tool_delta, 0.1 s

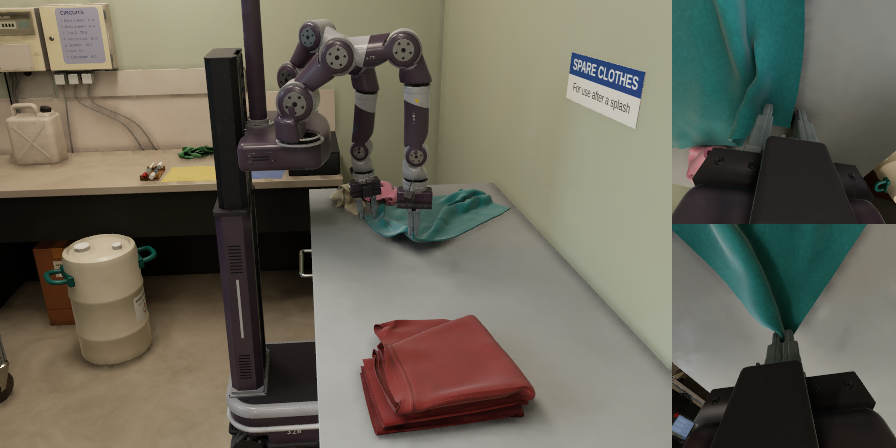R 204 661 1537, -1 100 0, 99 1 -11, 4. L 89 719 1807, 8 100 1, -99 8 -14, 32. Base. Camera 1534, -1 38 92, 100 2 0

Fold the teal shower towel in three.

R500501500500500500496 L499497503500499500492 B500500500
